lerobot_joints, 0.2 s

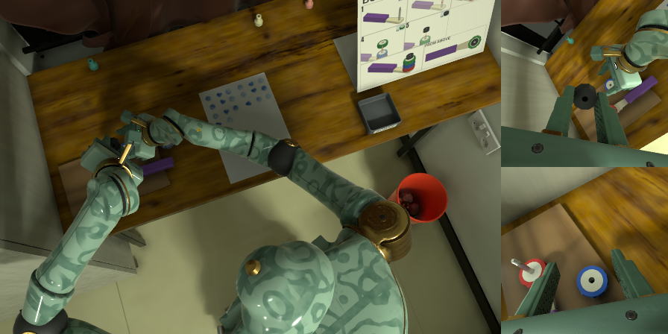R joints 71 0 -49 60 -145 62 -28, 696 86 75, 49 62 -61, 78 -62 -1, 62. L joints 113 33 -68 106 -145 107 139, 581 95 337, 68 -21 -70, -73 -28 -63, 25. Torso joints 250. Base. Camera 167 58 1223, 22 -17 -96, -62 -78 0
{"right_j1.pos": 70.9, "right_j2.pos": 0.1, "right_j3.pos": -48.7, "right_j4.pos": 60.4, "right_j5.pos": -145.1, "right_j6.pos": 61.6, "right_j7.pos": -27.6, "right_grip.pos": 56, "left_j1.pos": 112.6, "left_j2.pos": 32.9, "left_j3.pos": -68.3, "left_j4.pos": 106.5, "left_j5.pos": -145.5, "left_j6.pos": 107.2, "left_j7.pos": 139.1, "left_grip.pos": 23, "t1.pos": 250.0, "forward.pos": 0.0, "left.pos": 0.0, "turn_left.pos": 0.0}

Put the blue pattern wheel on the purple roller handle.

{"right_j1.pos": 71.0, "right_j2.pos": -0.4, "right_j3.pos": -48.8, "right_j4.pos": 60.1, "right_j5.pos": -145.9, "right_j6.pos": 61.3, "right_j7.pos": -26.7, "right_grip.pos": 56, "left_j1.pos": 112.6, "left_j2.pos": 32.9, "left_j3.pos": -68.3, "left_j4.pos": 106.5, "left_j5.pos": -145.5, "left_j6.pos": 107.2, "left_j7.pos": 139.1, "left_grip.pos": 13, "t1.pos": 250.0, "forward.pos": 0.1, "left.pos": -0.1, "turn_left.pos": 0.0}
